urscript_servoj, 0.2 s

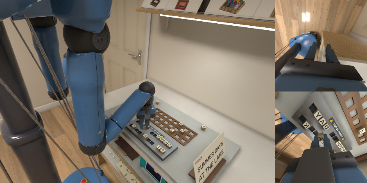R joints -8 -10 124 0 -113 -55, 357 -178 922, 0 0 -100, 89 -46 0, 19. L joints 55 -7 121 0 -113 -145, 249 459 919, 0 0 -100, 100 0 0, 34. Torso joints 752. Base. Camera -104 -613 1502, 59 63 -51, 75 -66 4
servoj([-0.1353, -0.1759, 2.1579, -0.0019, -1.9781, -0.9562]) # right
rq_move(204) # right
servoj([0.9669, -0.1284, 2.1055, 0.0044, -1.9792, -2.5331]) # left
rq_move(163) # left
set_torso([0.752])
set_base([0.000, 0.000, 0.0000])

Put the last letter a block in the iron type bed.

servoj([-0.2073, -0.1952, 2.1696, 0.0038, -1.9726, -1.1691]) # right
rq_move(255) # right
